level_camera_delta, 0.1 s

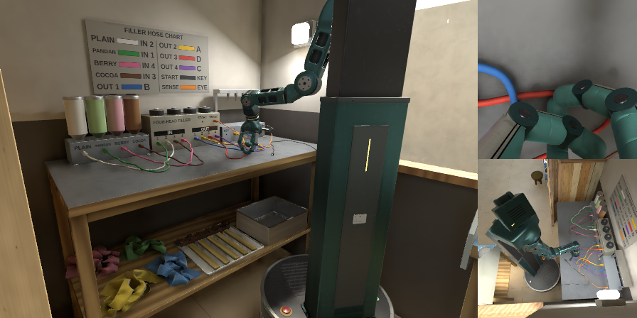R 43 287 1214, -15 94 -30, -42 -34 -84, 11, tips 0 30 107, 5 3 145, -6 3 146. Base. Camera 298, 0 25 97, 100 -1 0

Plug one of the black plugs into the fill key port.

R483501477500508500504t500500500i487492490m514492490 B500500500
